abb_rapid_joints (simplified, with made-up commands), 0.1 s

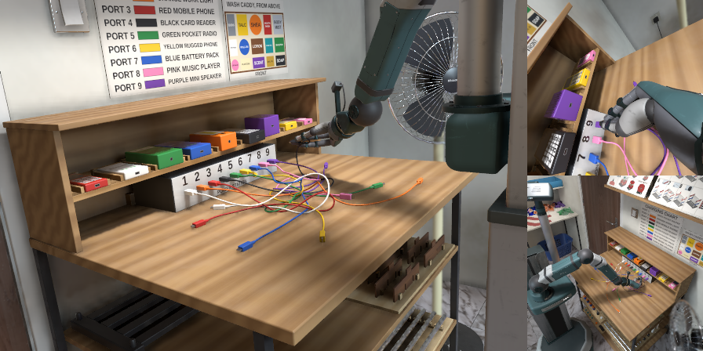R joints -69 60 90 -31 107, 294 700 883, -26 94 -23, 86 11 -50, 0, tips 19 35 125, 23 45 123, 7 51 127. Torso joints 645. Base. Camera -736 5 1117, 75 61 -25, 61 -79 -8
MoveAbsJ [-69.3,60.0,90.1,-31.0,107.3], v10, fine, tool0;
g_MoveTo 0.0;
Set_thumb [18.8,34.8,125.1];
Set_index [22.8,44.6,123.2];
Set_middle [7.3,50.7,127.5];
Set_torso [645.4];
Set_base [0.0,0.0,0.0];

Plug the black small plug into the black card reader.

MoveAbsJ [-65.6,61.3,93.2,-39.1,97.9], v400, fine, tool0;
Set_thumb [15.8,47.3,121.1];
Set_index [22.1,42.9,123.7];
Set_middle [5.8,41.8,122.7];
